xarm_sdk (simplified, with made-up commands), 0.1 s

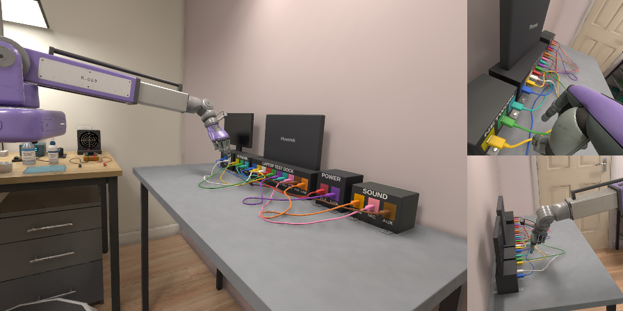R 760 105 100, 29 10 -95, 10 -99 -7, 8, tips 15 28 122, 15 68 123, 7 34 81, -8 30 73, -18 31 65. Base. Camera 419 -914 248, 34 93 -14, 94 -34 5
arm.set_servo_cartesian([760.2, 104.6, 99.9, -175.6, -17.2, 4.4])
arm.set_gripper_position(73)
arm.move_thumb(14.7, 28.2, 122.0)
arm.move_index(15.3, 68.1, 122.8)
arm.move_middle(6.6, 34.3, 81.0)
arm.move_ring(-8.3, 29.8, 73.0)
arm.move_little(-17.8, 30.8, 65.1)
base.move(0.0, 0.0, 0.0)

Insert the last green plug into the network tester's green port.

arm.set_servo_cartesian([728.9, 98.0, 114.2, -175.9, -15.4, 4.5])
arm.set_gripper_position(180)
arm.move_thumb(15.2, 19.1, 122.0)
arm.move_index(15.3, 76.8, 122.8)
arm.move_middle(6.0, 35.7, 85.5)
arm.move_ring(-8.3, 29.9, 76.3)
arm.move_little(-17.8, 32.3, 70.0)
base.move(0.2, 0.0, 0.0)
